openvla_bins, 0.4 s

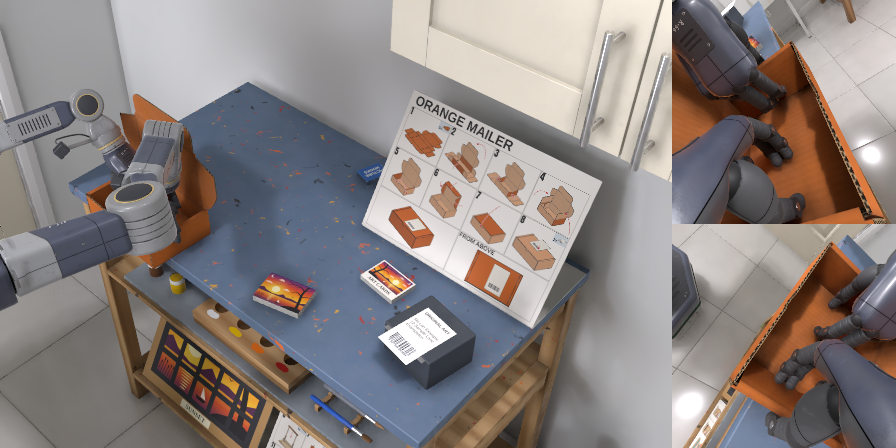R -330 23 1770, 32 87 37, -63 -9 77, 33, tips 16 26 124, 24 73 125, 7 74 125, -10 41 61, -22 40 55. L -420 -34 1872, 0 73 68, -81 -40 43, 39, tips 16 -19 124, 24 -74 125, 6 -73 125, -10 -40 62, -21 -40 56. Base. Camera 2039, 0 -74 -68

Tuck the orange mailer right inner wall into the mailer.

130 129 127 127 129 127 83 128 128 128 128 128 128 128 128 128 128 128 129 129 128 129 128 128 128 128 128 128 63 128 128 128 128 128 128 128 128 128 128 128 128 128 128 128 128 128 128
